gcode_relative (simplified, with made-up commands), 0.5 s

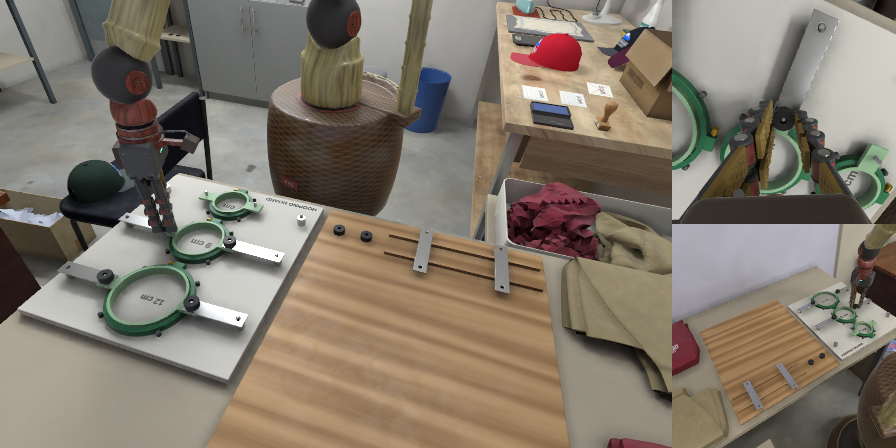R 554 1 62, 0 0 -100, -71 -70 0, 22. Base. Camera 832 615 559, -62 -45 -64, -61 79 4

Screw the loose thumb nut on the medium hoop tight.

G91 G1 X0.0 Y0.7 Z-0.3 A0.6 B-0.4 C-63.8 S16.7
